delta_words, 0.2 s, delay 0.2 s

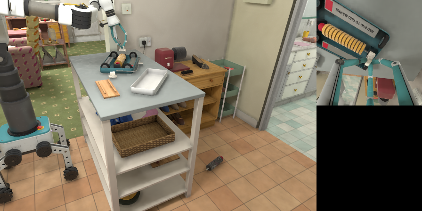R -240 368 1479, 28 96 0, 3 -1 100, 7, tips 0 -13 198, 4 7 196, -4 7 196. Base. Camera 1245, 1 49 87, 100 -2 0

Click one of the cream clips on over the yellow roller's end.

R right 2 down 4 near 2 tipaway 0 open 31t500530487i471478482m530478482 B500500500
